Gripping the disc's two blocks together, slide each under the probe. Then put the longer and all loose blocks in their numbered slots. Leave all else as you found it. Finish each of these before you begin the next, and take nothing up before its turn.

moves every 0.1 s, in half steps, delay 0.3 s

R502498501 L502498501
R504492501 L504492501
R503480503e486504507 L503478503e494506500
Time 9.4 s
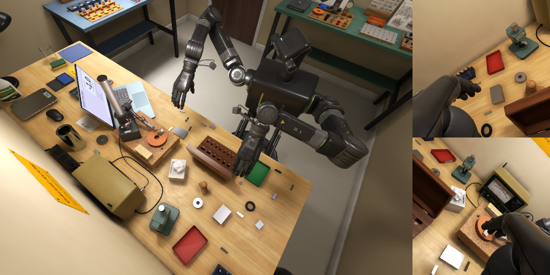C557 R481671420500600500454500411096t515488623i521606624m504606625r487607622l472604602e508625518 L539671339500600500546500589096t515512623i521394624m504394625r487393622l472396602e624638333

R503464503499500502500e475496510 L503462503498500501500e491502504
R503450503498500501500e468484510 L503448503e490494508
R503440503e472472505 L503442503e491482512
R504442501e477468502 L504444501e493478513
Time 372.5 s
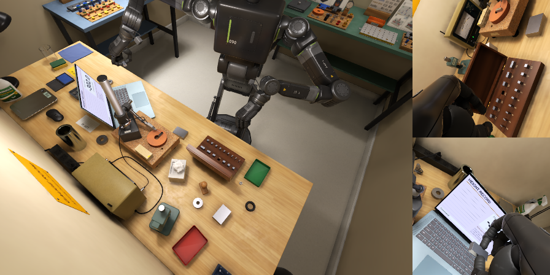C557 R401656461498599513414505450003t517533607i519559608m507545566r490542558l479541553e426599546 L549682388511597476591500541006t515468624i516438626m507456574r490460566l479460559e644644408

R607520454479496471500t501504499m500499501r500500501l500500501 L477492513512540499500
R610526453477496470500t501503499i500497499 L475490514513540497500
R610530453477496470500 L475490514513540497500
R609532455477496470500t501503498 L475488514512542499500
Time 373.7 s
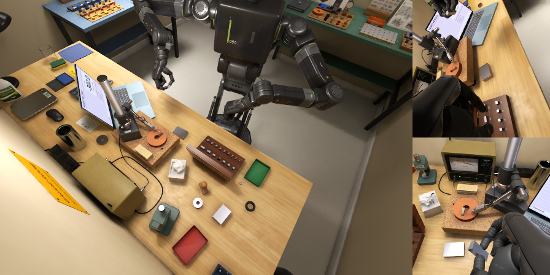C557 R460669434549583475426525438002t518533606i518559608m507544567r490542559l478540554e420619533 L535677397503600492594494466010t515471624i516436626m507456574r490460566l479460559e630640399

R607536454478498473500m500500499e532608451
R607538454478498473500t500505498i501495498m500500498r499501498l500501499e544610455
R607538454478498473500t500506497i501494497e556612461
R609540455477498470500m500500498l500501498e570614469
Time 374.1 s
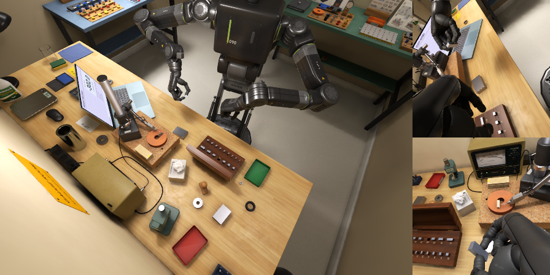C557 R479675426564569466432530433003t518533606i518559608m507545566r490542559l478540553e422638523 L532676398503600495587495452010t515471624i516436626m507456574r490460566l479460559e625640397

R609540455477498470500r500500499 L502498501
R610538453477496470500
R608534452478496473500
R602528451482498477500
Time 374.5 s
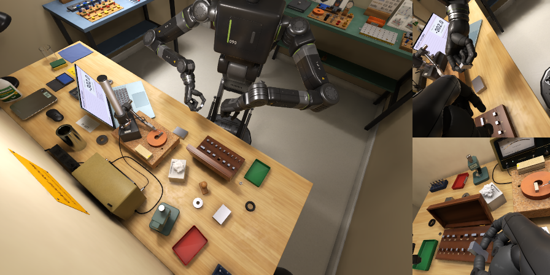C557 R503683415577547458440531426003t518534606i518558608m507545564r490543557l478542552e432660515 L532676398503600495587495451010t515471624i516436626m507456574r490460566l479460559e625640397

R593520456486500484500e593564467
R572510465493500492500
R551502475
R525498486
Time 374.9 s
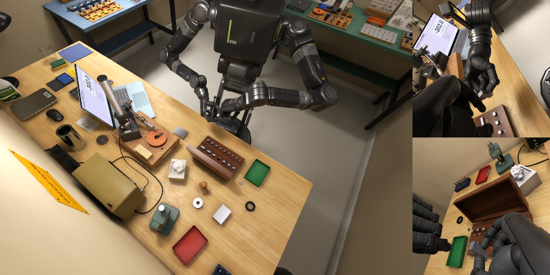C557 R521688406585528455447531421003t518534606i518559608m507545563r490543556l478542551e451679510 L532676398503600495587495451010t515471624i516436626m507456574r490460566l479460559e625640397

Rt500504499i501495498
Rt500503499i501497498m500500501l501500501
Rm500500502r500500502l501499502
Rm500500503r500499502
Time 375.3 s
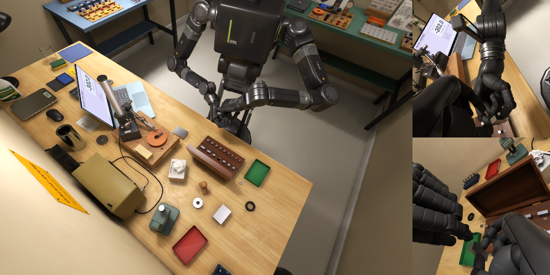C557 R535690399586521454449530419003t518534606i518559608m507545563r490543556l478542551e461685504 L532676398503600495587495451010t515471624i516436626m507456574r490460566l479460559e625640397

Rr500499502
hold
R498500504 L499500502
hold
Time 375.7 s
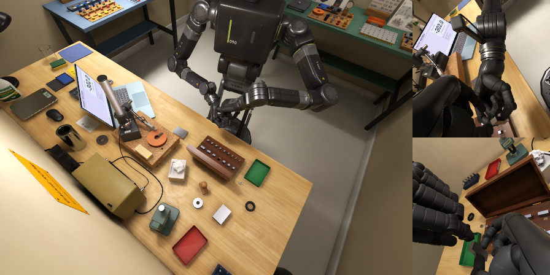C557 R535690399586521454449530419003t518533606i519559608m507544564r490543558l478541552e461685504 L532676398503600495587495451010t515471624i516436626m507456574r490460566l479460559e625640397

hold
hold
R499498502 L502508501504500502500
L504516502505498503500
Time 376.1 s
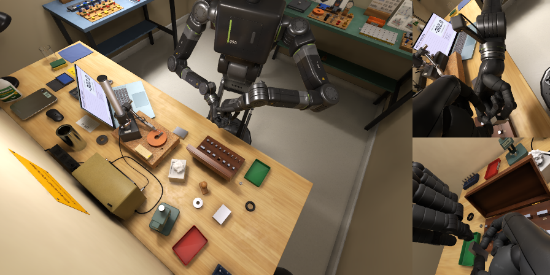C557 R535690399586521454449530419003t518533606i519559608m507545566r490542559l478541553e461685504 L532676398503600495587495451010t515471624i516436626m507456574r490460566l479460559e625640397

L506524501507498504500
L504526502505498503500
L504522502504498502500
L501518503t500496500i500504500
L501510503t500494500i500506500
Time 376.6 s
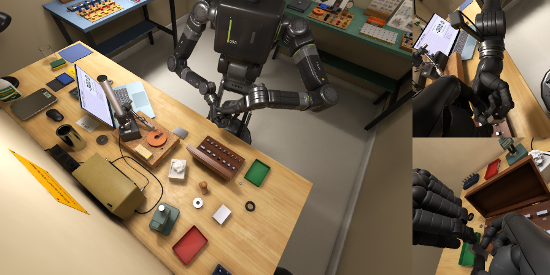C557 R535690399586521454449530419003t518533606i519559608m507545566r490542559l478541553e461685504 L532679399501600498588498452010t515471624i516436626m507456574r490460566l479460559e626642398

Li500506500
L501500503t500495500i501506500
L501502503t500495500i501506500
Lt500495500i501506500
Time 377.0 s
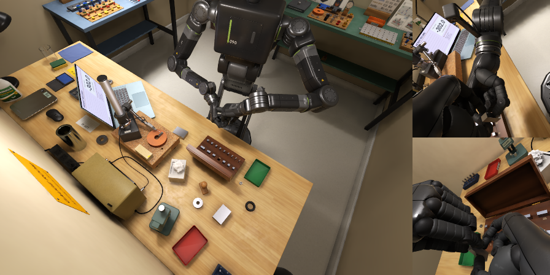C557 R535690399586521454449530419003t518533606i519559608m507545566r490542559l478541553e461685504 L533683399500600500588500453007t515469624i516438626m507456574r490460566l479460559e627644400

L499502502t500497499i500505498
Lt501493497i501510496m500500497r500500498l500500498
Lt501488495i502513494r500500497
Lm500500497r500500497l500500497
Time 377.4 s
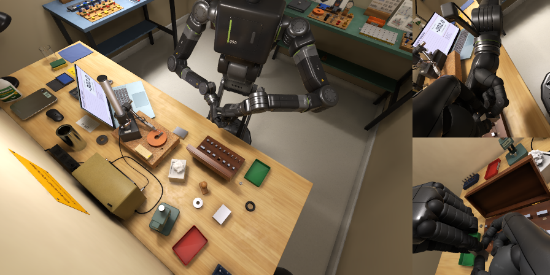C557 R535690399586521454449530419003t518533606i519559608m507545566r490542559l478541553e461685504 L533683399500600500588500453000t515464625i516443627m506456574r490460566l479460559e627644400

Li502511496m500500497r500500497
Lm500500497r500500497l501499498
Rt500501499i500498499 Lm500500497r500500497l501499498
Rt501500500i500499500
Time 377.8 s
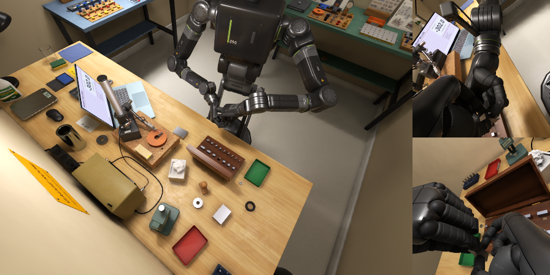C557 R535690399586521454449530419003t518533606i519559607m507545566r490542559l478541553e461685504 L533684399500600500588499453000t515463624i516444625m507456571r490460563l479460557e627644400

Rt500499500i500501500 Lt501490497i502512496m500500497r500499497l500500498
R499498502501500503500t500498500i500502500
Rt500497501i500503500 Lt502490497m500500497r500499498l500500498
R500498500503498504500t500497500i500503500
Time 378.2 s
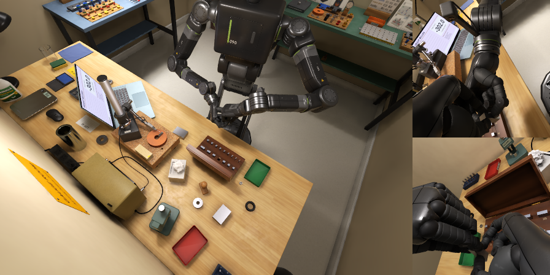C557 R535690399586521454449530419003t518533607i519559608m507545566r490542559l478541553e461685504 L533684399500600500588499453000t515463624i516444626m507456568r490460560l479459554e627644400

R500498500503498504500t499495500i499506500m500499503r500500502l500500502 Lm500499497r500499498l500499498
Rm500499505r500499505l500500503
R499498502501498503500i499504500m500500506l500500503
Rm500500505r500498503l500500503 Lr499498500
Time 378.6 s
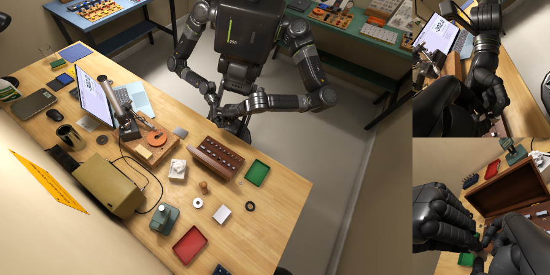C557 R535690399586523454449530419008t518530607i519562608m507545566r490542559l478541553e460685504 L533684399500600500588499453000t515463624i516444626m507456565r490459557l479459552e627644400

R493496505501500503500r500500502 L501500498500498500500
R481494510r500500502 L498504495500492500500
R464490517500498504500l500500501 L494510486499482497500
R451486524501494512500r500500501 L490516477500472496500
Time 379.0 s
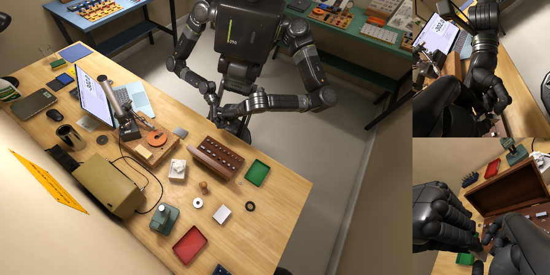C557 R535690399586525456449530419014t517526607i517567608m507544573r490540564l478541557e459684503 L533684399500600500588499453000t515463624i516444626m507455563r490458556l478458551e627644400

R445484523502490519500l501499501 L487522469498466495500
R446486522501484528500e419434487 L489526465498462495500e496500498
R449486516502480535500 L490526463498460495500
R450488514503480538500l500499501 L491526461498458495500
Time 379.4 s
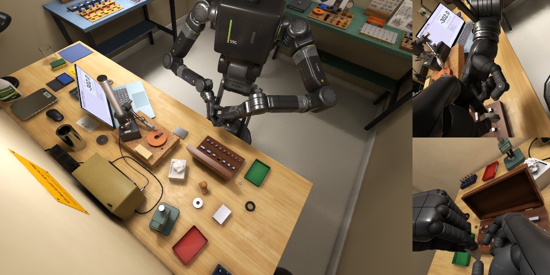C557 R529689402586528457449529419014t517526607i517568608m507544574r490540566l478540558e453680505 L532686396502600500593498462000t515463624i516444626m507455563r490457556l478458551e627645400

R451488513503480538500 L490526463498458495500
R453490512501480537500 L489528465498460495500
R452490511501480537500 L488528467498460495500
R451490513502480535500 L488528467498460495500
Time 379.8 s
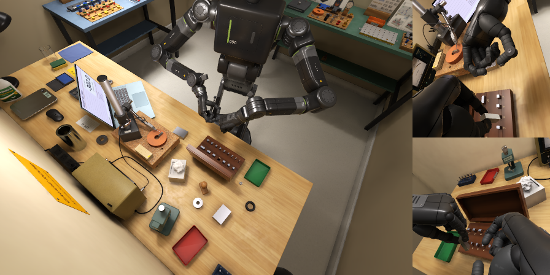C557 R518687406582547467454520414014t517526607i517568608m507544574r490540566l479539559e438667502 L530691389506600500599494488000t515463624i516444626m507455563r490457556l478458551e626645400

R451490513503480538500 L491528466497460494500
R453490512501482537500 L491528466497460494500
R456492511501482537500 L492530467498460495500
R455492513502480535500 L491530469498460495500
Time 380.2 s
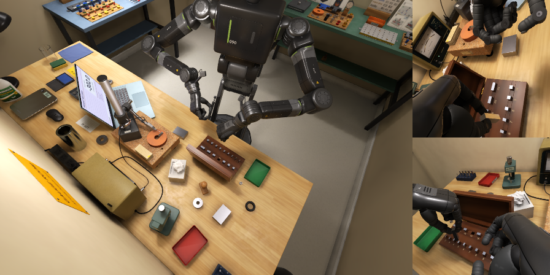C557 R508687409571566478462510408014t517526607i517568608m507544574r490540566l478539560e429655500 L527697382510599502598490516000t515463624i516444626m507455563r490457556l478458551e623648400

R454492510503480538500 L491532469499460493500
R452494511503480538500e484456496 L489532469497460492500
R454494510501482537500e486460497 L492534471498460495500
R453494512501482537500 L493534474498460495500
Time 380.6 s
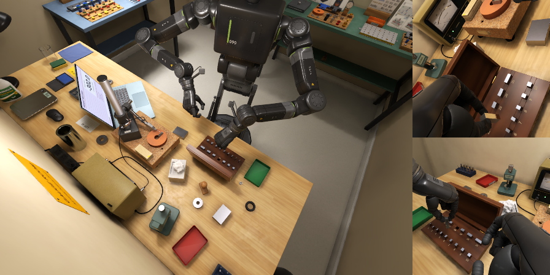C557 R499686411555582487472504404014t517526607i517568608m507544574r490540566l478539560e425645499 L526704375513599505590486541000t515463624i516444626m507455563r490457556l478458551e618651400

R455494513503480538500 L496536478498460495500
R455494513503480538500 L496534482497464494500
R456494511502482535500 L497530487497470496500
R459494510502482535500 L499522493499478497500
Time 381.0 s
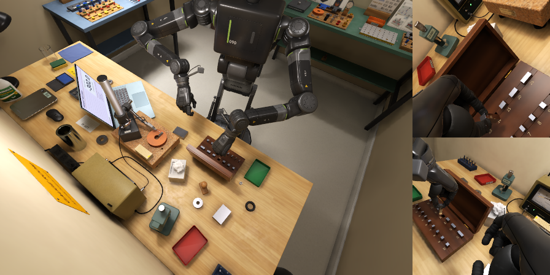C557 R488686413534594494484499401014t517526607i517568608m507544574r490540566l478539560e422637499 L524711369516598508575483564000t515463624i516444626m507455563r490457556l478458551e611654401

R466496509502484530500 L499512497499488497500
R476498508501488523500 L503504499498494499500e495496497
R487496504500494513500
hold
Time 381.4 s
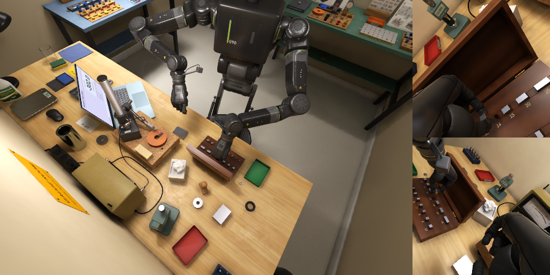C557 R478685416511599499497499400014t517526607i517568608m507544574r490540566l478539560e420633500 L523717366517598511559481579000t515463624i516444626m507455563r490457556l478458551e605658403

hold
R502498501
hold
hold
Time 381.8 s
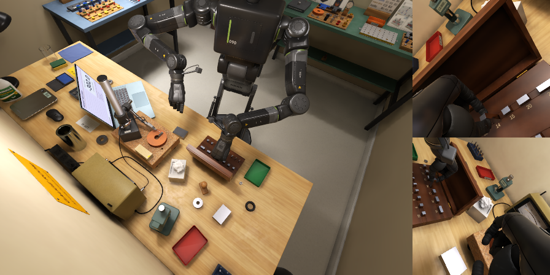C557 R474685417500600500503500400014t517526607i517568608m507544574r490540566l478539560e420631500 L523718366517598511557481580000t515463624i516444626m507455563r490457556l478458551e604657402

hold
R504498502
R506498501 L504496502
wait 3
L503500499
L504502497
L505502496500498500500t503489497
L504502497
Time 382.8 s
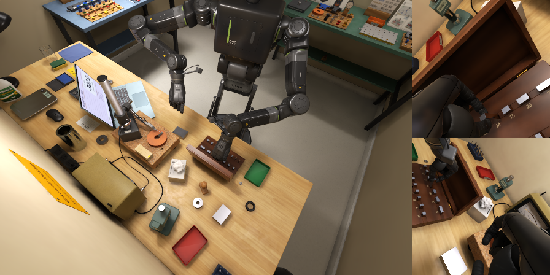C557 R474685417500600500503500400014t517526607i517568608m507544574r490540566l478539560e420632500 L523718366517598511557481580000t515463624i516444626m507455563r490457556l478458551e605657402

L503500499497498501500
L502500501
L503500499
L505500496500500500500
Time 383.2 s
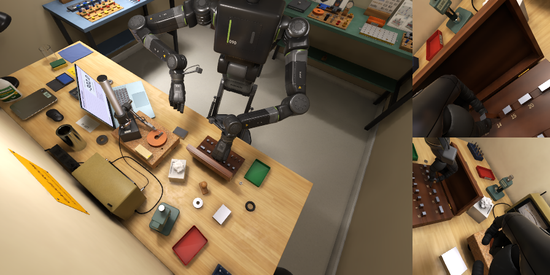C557 R474685417500600500503500400014t517526607i517568608m507544574r490540566l478539560e420632500 L523718365517598511556481581000t516463624i516444626m507455563r490457556l478458551e605657403

L505502496
L503502495
L503502495
L504500497498500499500
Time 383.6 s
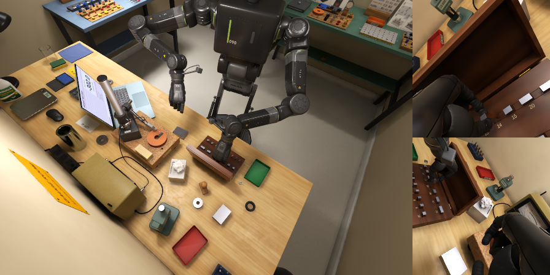C557 R474685417500600500503500400014t517526607i517568608m507544574r490540566l478539560e420632500 L524719365517598510556482581000t516463624i516444626m507455563r490457556l478458551e605657403

L502498501492502494500
L499498506483504489500
L497500510478504486500
L498502512473504486500
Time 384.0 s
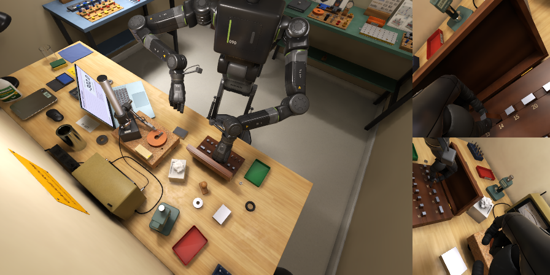C557 R474685417500600500503500400014t517526607i517568608m507544574r490540566l478539560e420632500 L524720364517598510556482581000t516463624i516444626m507455563r490457556l478458551e605657403

L498502512472502488500
L498502512473502491500
L499504511478502495500
L500504509481502497500
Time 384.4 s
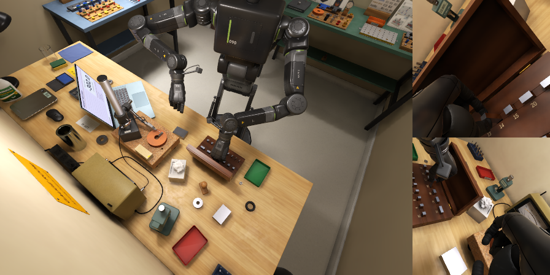C557 R474685417500600500503500400014t517526607i517568608m507544574r490540566l478539560e420632500 L523720364524597499556487582000t516463624i516444626m507455563r490457556l478458551e602658403

L502502505488500498500
Lt501489496
hold
hold
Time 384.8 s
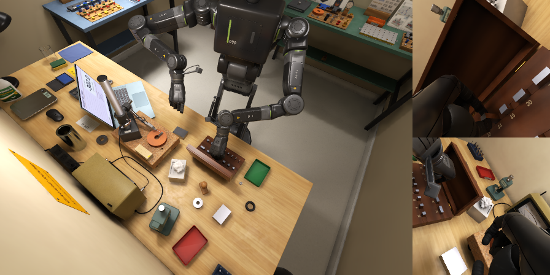C557 R474685417500600500503500400014t517526607i517568608m507544574r490540566l478539560e420632500 L523721366529594483557498582000t516464624i516445626m507455563r490457556l478458551e601660405

Rt499495500i499505500 L503502504498500499500
Rt498489501i498511500 L503506506497500501500
Rt497485508i498515508 L503510506
Rt499485514i499516517 L504510502t500492498i501509497
